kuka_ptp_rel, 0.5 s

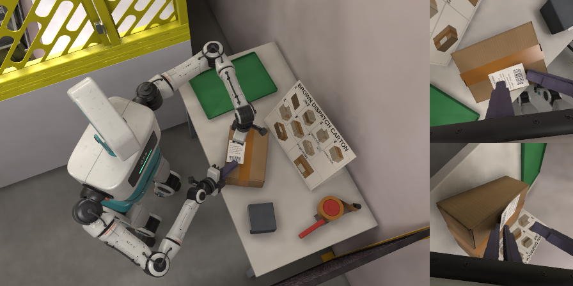R joints 61 16 -93 101 -157 28 -65, 426 205 129, 32 84 -45, -12 51 85, 8. L joints 95 62 -92 111 93 -91 51, 423 294 193, 0 0 -100, 3 -100 0, 0. Torso joints 389. Base. Camera 565 -315 1664, -15 35 -92, 93 38 -1

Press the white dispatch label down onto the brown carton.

R: PTP_REL {A1 -0.08, A2 6.25, A3 2.66, A4 4.30, A5 6.58, A6 -0.58, A7 -7.00}
R: GRIP(9.2)
L: PTP_REL {A1 -0.70, A2 -1.52, A3 -0.45, A4 0.05, A5 -0.75, A6 0.87, A7 12.46}
